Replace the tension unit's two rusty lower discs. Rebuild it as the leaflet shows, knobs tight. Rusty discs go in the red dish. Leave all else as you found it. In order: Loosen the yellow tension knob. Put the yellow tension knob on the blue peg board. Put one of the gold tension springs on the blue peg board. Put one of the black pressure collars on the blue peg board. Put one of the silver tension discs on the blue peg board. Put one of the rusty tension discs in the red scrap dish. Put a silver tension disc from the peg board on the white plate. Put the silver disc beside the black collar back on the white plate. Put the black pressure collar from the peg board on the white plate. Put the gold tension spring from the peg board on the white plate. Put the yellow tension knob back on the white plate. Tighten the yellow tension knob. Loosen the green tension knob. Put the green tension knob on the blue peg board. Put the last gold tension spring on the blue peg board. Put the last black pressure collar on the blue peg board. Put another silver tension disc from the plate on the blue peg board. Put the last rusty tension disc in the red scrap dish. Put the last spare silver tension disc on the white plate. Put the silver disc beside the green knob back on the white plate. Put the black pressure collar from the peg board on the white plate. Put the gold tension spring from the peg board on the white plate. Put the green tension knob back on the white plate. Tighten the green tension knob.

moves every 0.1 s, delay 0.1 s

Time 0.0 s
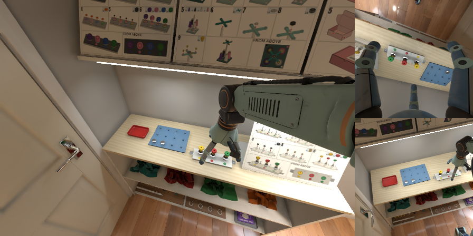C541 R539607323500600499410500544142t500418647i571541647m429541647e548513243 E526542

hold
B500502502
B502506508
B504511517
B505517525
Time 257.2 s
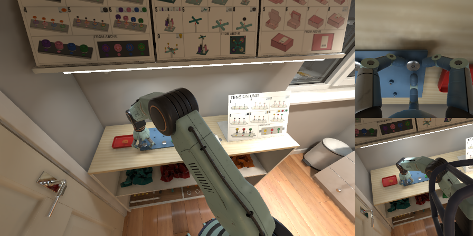C541 R449660371500600500408500538037t500474633i523513632m477513632e496548316 E475542

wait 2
Rt500506500i496498500m504498500
hold
Ri496498500m504498500
Rt500503500i496497500m504498500
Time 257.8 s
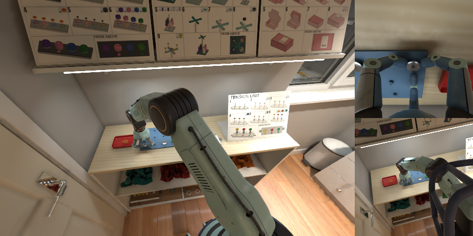C541 R449660371500600500408500538030t500478633i520512632m480512632e496549316 E475542

Ri496497500m504498500
Rt500503500i496497500m504498500
Rt500499500i496498500m502499500
Rt500500499i498499499m502499499
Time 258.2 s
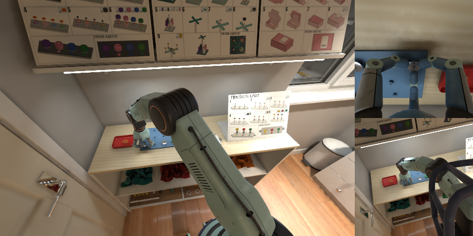C541 R449660371500600500408500538022t500481633i516509633m483510633e496549316 E475542

Rt500502498i496498497m504497497
hold
R500497500
R500491500
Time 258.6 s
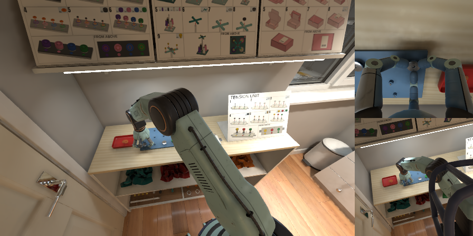C541 R449660371500600500408500538022t500480632i516509632m483510633e496549316 E475542

R500483500
R501475500
R504470501
R510468501
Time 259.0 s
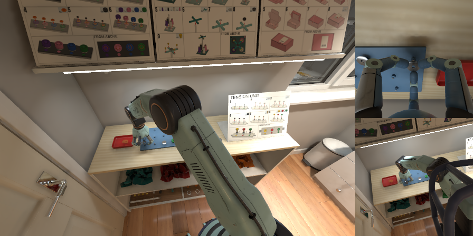C541 R449653371500600500408500538022t500480632i516509632m483509633e498545314 E475542

R520471502
R531476504
R542483505
R549493505
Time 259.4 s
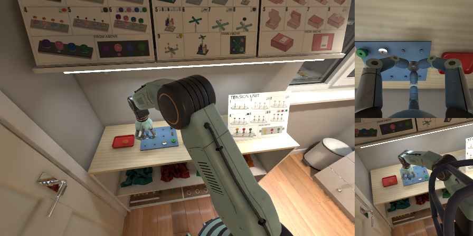C541 R458641371500600500408500538022t500480632i516509632m483509633e505537311 E475542

R554498506
R555500506
R554500505
R554499505
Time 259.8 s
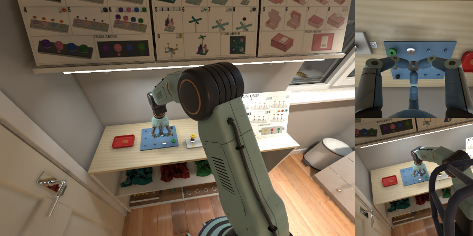C541 R480639373500600500408500538022t500480632i516509632m483509633e516530309 E475542

R554499506
R554500506
R555500506
R555500506
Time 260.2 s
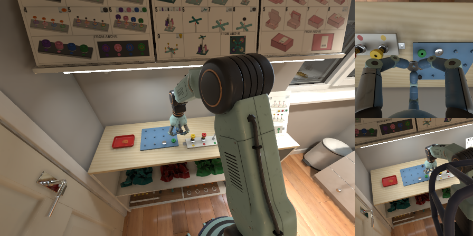C541 R504639375499600500408499538022t500480632i516509632m483509633e526525308 E475542

R554500506
R553500506
R554500505
R554500505
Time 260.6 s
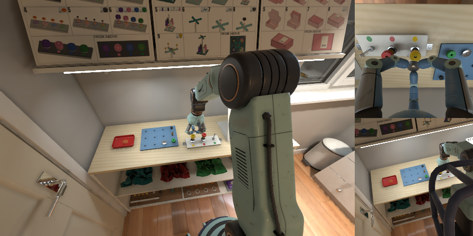C541 R528639378499600500408499538022t500480632i516509632m483509633e535524308 E475542

R550500505
R545500505
R537503504500501499500
R527509503
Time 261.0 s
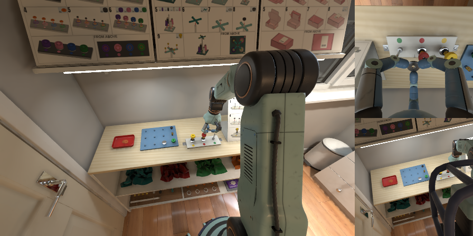C541 R550639379499600500408499538022t500480632i516509632m483509633e544524310 E475542

R517513502500500499500
R508512501
R502507500
R500504500
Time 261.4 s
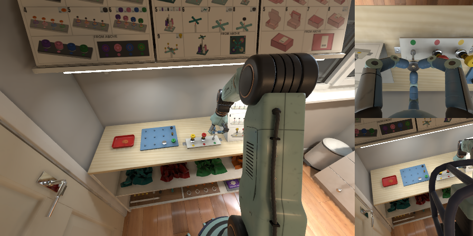C541 R558644380500600500408500539022t500480632i516509632m483509633e547527313 E475542

hold
hold
hold
R500503500
R500506500
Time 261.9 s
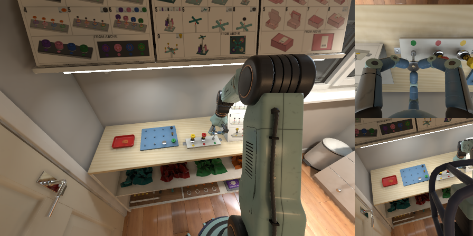C541 R558644380500600500408500539022t500480632i516509632m483509633e547527313 E475542

R500507500
R500506500
R500505500
R500504500
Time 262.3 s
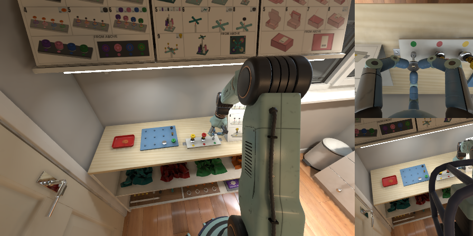C541 R558647380500600500408500539022t500480632i516509632m483509633e547528315 E475542

R500503500t500503498i497498499m505498497
hold
hold
hold
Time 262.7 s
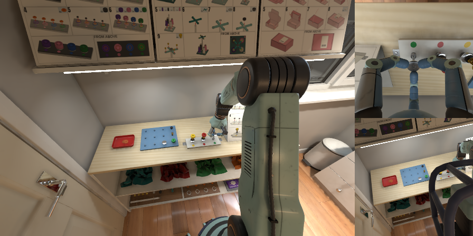C541 R558648380500600500408500539022t500480632i516509633m484510632e547529315 E475542

R500504500
R500508500
R500512500
R500513500
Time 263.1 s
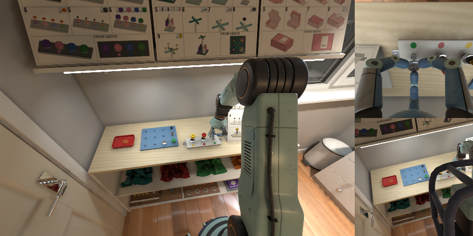C541 R558650380500600500408500539022t500481632i516509633m484510632e547529316 E475542

R499514499
R500514499
R500511500
R500507500i496499497m504497498
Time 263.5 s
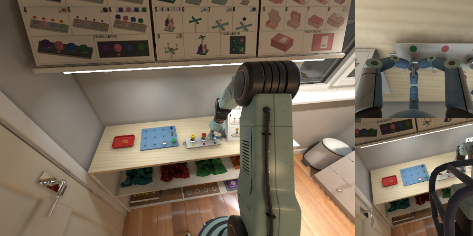C541 R558656380500600500408500539022t500480632i516508633m484510632e548533320 E475542

R500504500
hold
hold
Rt500502499i498499499m502499499
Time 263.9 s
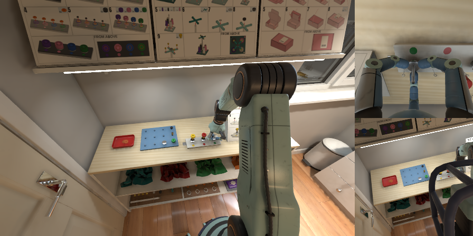C541 R558658380500600500408500539022t500480632i516509632m484510632e548533320 E475542

Rt500499500i500500501m501500500
Rt500498500i502501500m498501500
Rt500495500i504502500m496502500
Rt500494500i507504500m493504500
hold
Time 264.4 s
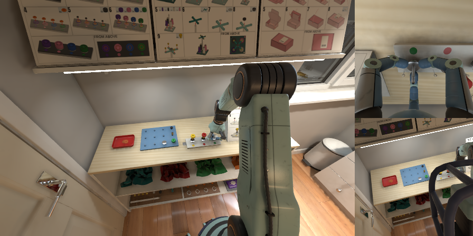C541 R558658380500600500408500539026t500478632i518510632m482510632e548533320 E475542

Rm497502500
Ri501501500
R500497500
R500492500
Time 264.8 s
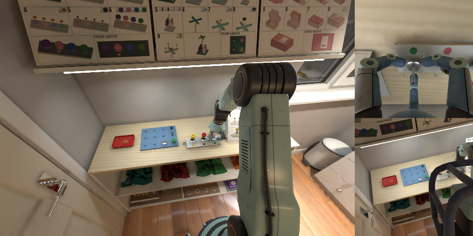C541 R558658380500600500408500539037t500473632i523513633m477513632e548533320 E475542

R500484500
R500477500
R499471500
R497470499
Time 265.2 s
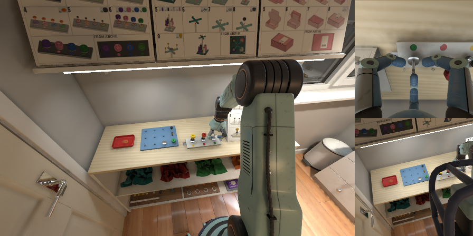C541 R558651380500600500408500539037t500473632i523513633m477513632e547530317 E475542

R490474499
R480482498
R469489498
R459495497
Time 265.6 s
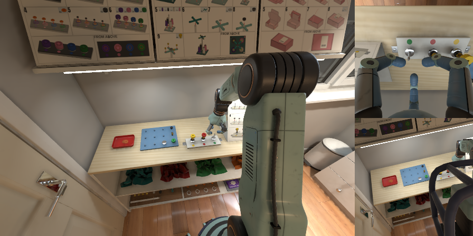C541 R554641380500600500408500539037t500473632i523513633m477513632e545525311 E475542

R453500496
R450501496
R449500496
R449500496
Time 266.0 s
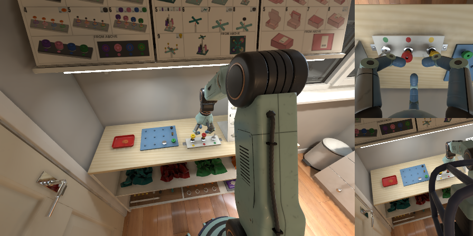C541 R534639379501600500408501539037t500473632i523513633m477513632e537524309 E475542

R449500496
R449500496
R449500496
R449501495
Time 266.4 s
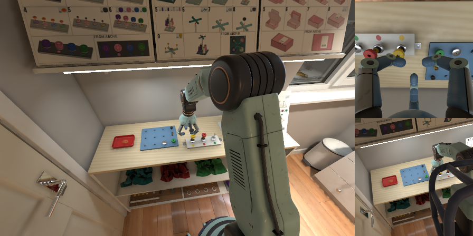C541 R509639377501600500408501539037t500473632i523513633m477513632e526526309 E475542

R450502496
R451505496
R457513496
R467522497
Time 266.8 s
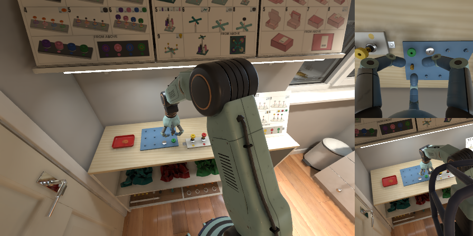C541 R487641375501600500408501539037t500473632i523513633m477513632e517531311 E475542

R478527499
R489528500
R496523500
R499515499
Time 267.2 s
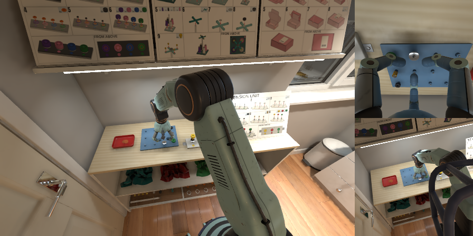C541 R479651375501600500408501539037t500473632i523513633m477513632e513536315 E475542

R500508499
R500503500
hold
hold
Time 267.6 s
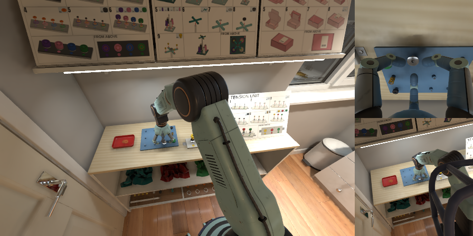C541 R479656375500600500408501539037t500473632i523513633m477513632e512538316 E475542

hold
R501503500
R501506500500499501500
R501508500
R500509500
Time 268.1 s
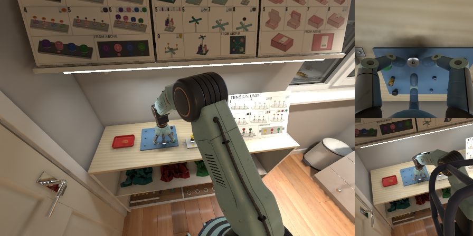C541 R479657375500600500407500538037t500473632i523513633m477513632e512538317 E475542

R500508499501500500500
R500505499
R500502500
R500501500
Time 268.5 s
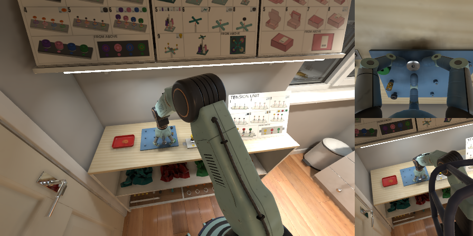C541 R479660375500600501407499538037t500473632i523513633m477513632e511539317 E475542

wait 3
Rt500505500i495498500m504497500
hold
Rt500505500i496498500m504497500
Ri496497500m504498500
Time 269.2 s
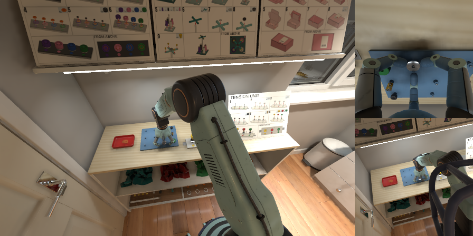C541 R479660375500600501407499538030t500477632i520512633m480512632e511539317 E475542

Rt500502500i496497500m504498500
Rt500503500i496497500m504498500
Rt500500501i498499500m504498500
Rt500500499i497499498m502499498
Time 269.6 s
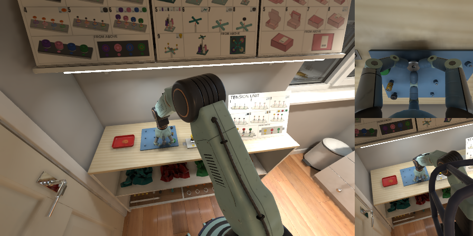C541 R479660375500600501407499538023t500480632i516509633m484509633e511539317 E475542

Rt500502498i495497496m504497497
hold
R500498500t500502499i497498498m502499498
R500492500
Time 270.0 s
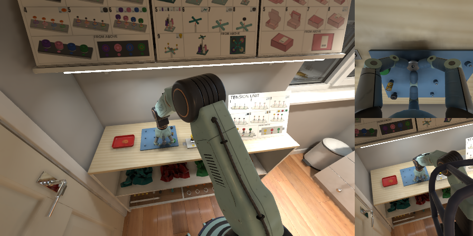C541 R479660375500600501407499538022t500479632i516509632m484509632e511539317 E475542

R501484500
R501477500m502499499
R504472500
R508469501
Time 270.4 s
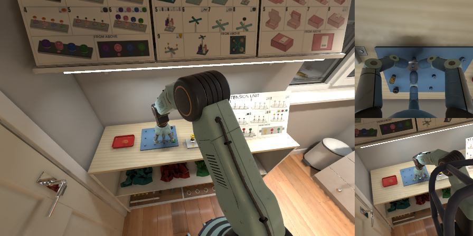C541 R479654374500600501407499538022t500479632i516509632m484509632e512536315 E475542

R517471501
R527476502m503498499
R537482504
R545492505
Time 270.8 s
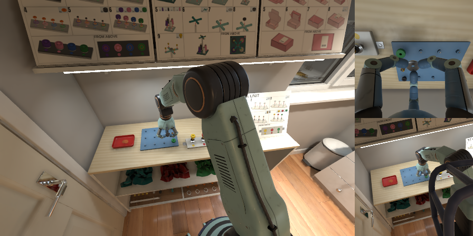C541 R487642375499600501407499538022t500479632i516509632m484509632e518529310 E475542

R550497505m503498498
R552500505
R553500505t500503498
R552500505i497497498
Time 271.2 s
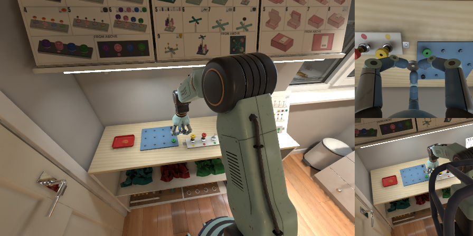C541 R508639377499600501407499538022t500479632i516509632m484509633e528525308 E475542

R551500505
R553500505
R551501504m503497498
R551500504
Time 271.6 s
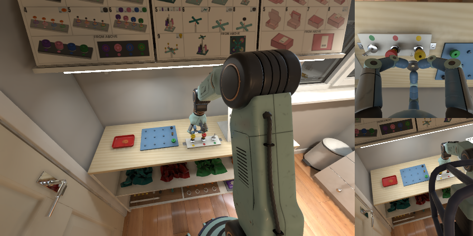C541 R531639379499600501407499538022t500479632i516508632m484509632e536524309 E475542

R548500505
R543500504
R533504503
R524510502
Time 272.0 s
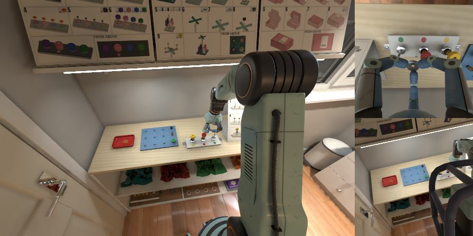C541 R551639380499600501407499538022t500479632i516508632m484509632e544525310 E475542

R515514502
R507512501500501499500
R501507501
R499503500
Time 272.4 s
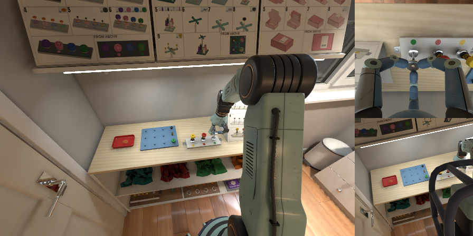C541 R558644381499600500408499538022t500479632i516508632m484509632e547527313 E475542

hold
hold
hold
R500502500
R500505499
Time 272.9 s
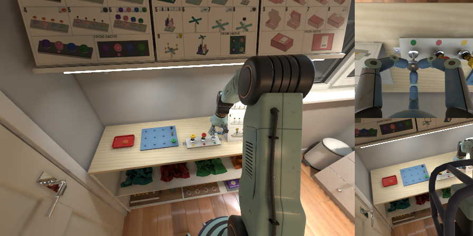C541 R558645381500600500408499539022t500479632i516508632m484509632e547528314 E475542

R500506499
R499505500
R499504500
R500504500
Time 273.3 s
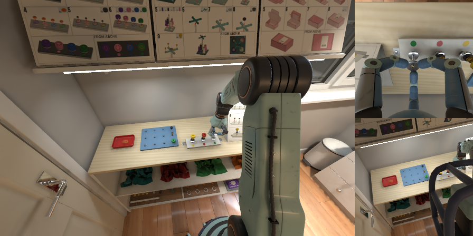C541 R558647381500600500408499539022t500479632i516508632m484509632e547528315 E475542

hold
hold
hold
R500504499
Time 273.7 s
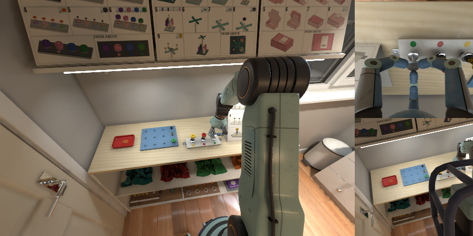C541 R558648381500600500408499539022t500479632i516508632m484509632e547529315 E475542

R500508499
R500510500
R500512500
R500515500
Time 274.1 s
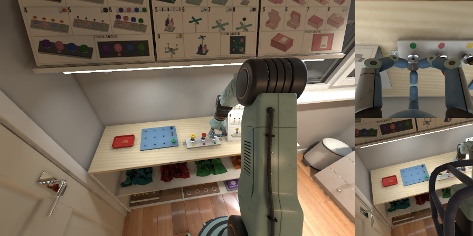C541 R558651380500600500408499539022t500479632i516508632m484509632e548530316 E475542

R500513500t500504498i498498499m502497498
R500509500
R500506500
R500504500
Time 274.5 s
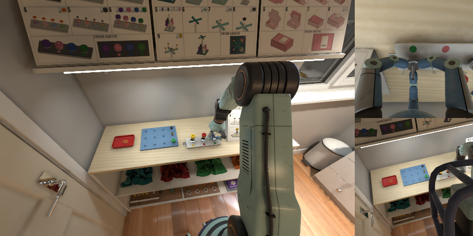C541 R558656380500600500408499539022t500479632i516508633m484508632e548532319 E475542

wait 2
Rt500502499i498499499m501499499
Rt500499500i500499500m501500500
Rt500498500i502501500m498501500
Rt500495500i504502500m496502500
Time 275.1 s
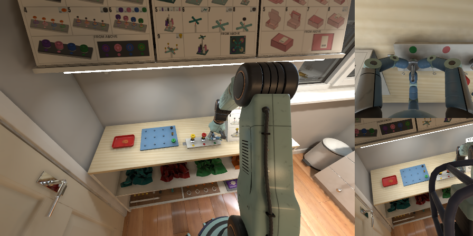C541 R558657380500600500408499539022t500479632i516508632m484508632e548532320 E475542

Rt500494500i507505500m493505500
Rt500497500
hold
hold
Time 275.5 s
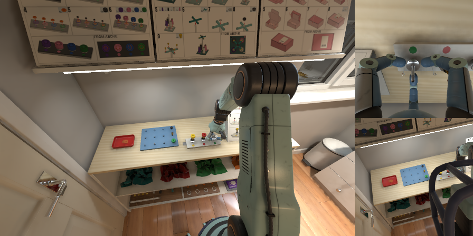C541 R558657380500600500408499539036t500474632i523512632m478512632e548533320 E475542

R500497501i500501500
R500492500
R500484500
R500476500
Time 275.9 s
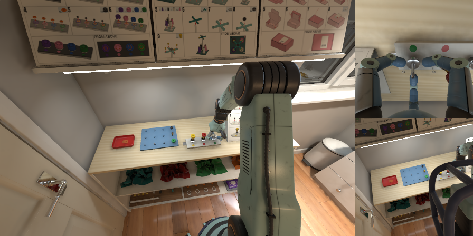C541 R558655380500600500408499539037t500474632i523513632m477513632e548532319 E475542

R499471500
R496470501
R488475504
R477484508
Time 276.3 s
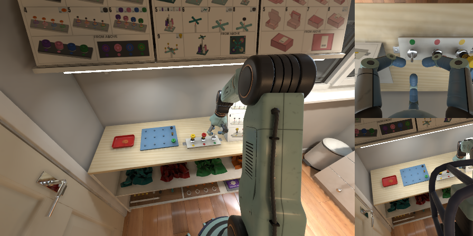C541 R557642381500600501408499539037t500474632i523513632m477513632e547527313 E475542

R466494512
R457498516
R453500517
R451500517
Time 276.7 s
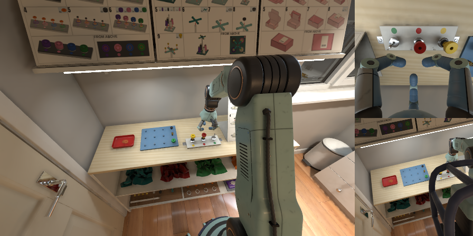C541 R541639387500600500408500539037t500474632i523513632m477513632e541527314 E475542

R450500518
R451500518
R450500518500499501500
R450500517
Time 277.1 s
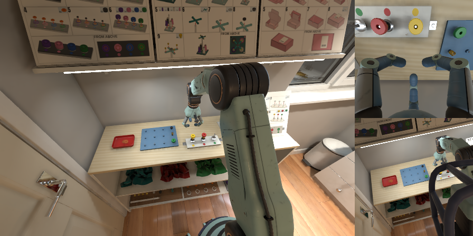C541 R520639395500600500408500538037t500474632i523513632m477513632e533533319 E475542

R451501517
R452503518
R456510516
R465519513
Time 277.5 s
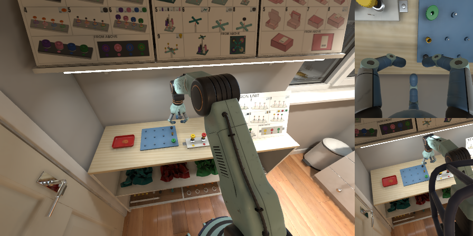C541 R499640403500600500407500538037t500474632i523513632m477513632e523542325 E475542

R476526509
R487528505
R495523502
R499516500
